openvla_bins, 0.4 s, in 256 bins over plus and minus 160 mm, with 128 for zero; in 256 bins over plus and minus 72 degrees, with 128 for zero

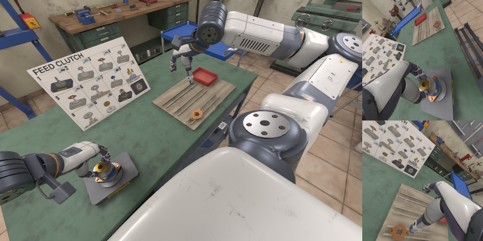R 4 -184 552, 0 62 78, -62 -62 49, 96, tips 15 -12 123, 23 106 124, 6 106 125, -10 40 66, -21 39 60. L -259 147 439, 0 63 78, -32 74 -59, 28, tips 14 -24 124, 24 -68 125, 6 -68 125, -10 -41 56, -22 -42 51. Base. Camera 549, 0 -62 -78

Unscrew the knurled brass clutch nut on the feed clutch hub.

128 128 128 128 128 128 255 128 128 128 128 128 128 128 128 128 128 128 128 128 128 128 128 127 128 129 86 76 36 128 128 128 128 128 128 128 128 128 128 127 128 128 128 128 128 128 128
